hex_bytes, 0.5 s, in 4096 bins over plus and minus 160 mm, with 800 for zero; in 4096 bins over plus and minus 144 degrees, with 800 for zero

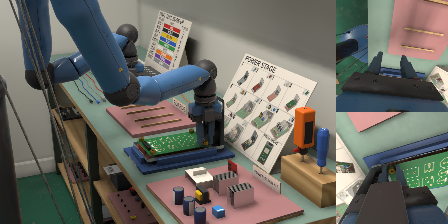R 100 645 1563, 0 100 0, -96 0 -27, 23. L -148 568 1781, 0 100 0, 93 0 36, 50. Base. Camera 704, -1 33 94, 100 3 0

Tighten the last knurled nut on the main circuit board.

80B82879B800801520C03800800800800800800777800800800
